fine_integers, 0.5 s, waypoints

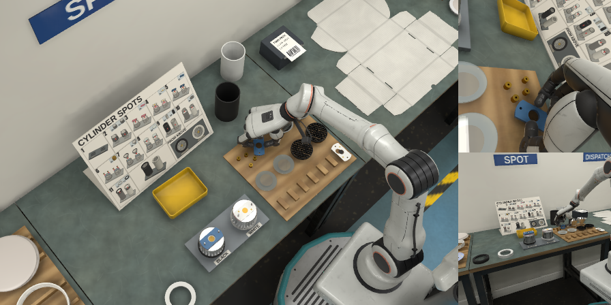R 616 -40 13, 0 0 -100, 72 70 0, 15, tips 24 41 155, 25 92 156, 9 62 95, -14 59 84, -31 57 77. Base. Camera 214 678 1566, 26 -36 -89, -76 -65 4
61583,-4034,1345,12234,28914,-17,1500,2442,4060,15480,2465,9153,15610,920,6227,9485,-1441,5866,8434,-3063,5748,7657,0,0,0

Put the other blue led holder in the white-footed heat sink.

58902,829,5709,15223,27852,255,0,2449,4648,15271,2550,8597,15392,921,6345,9009,-1428,6149,7988,-3083,5915,7285,-5,-26,0
